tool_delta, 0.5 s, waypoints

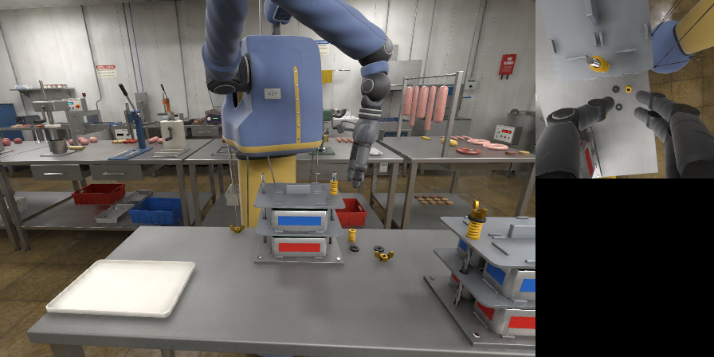R 263 261 778, -13 99 -1, 27 4 96, 33, tips 0 -28 177, 15 27 178, -15 27 178. Base. Camera 485, -1 31 95, 100 2 0

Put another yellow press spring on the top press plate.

R476512658501507567499t500500500i500500500m500500500 B500500500
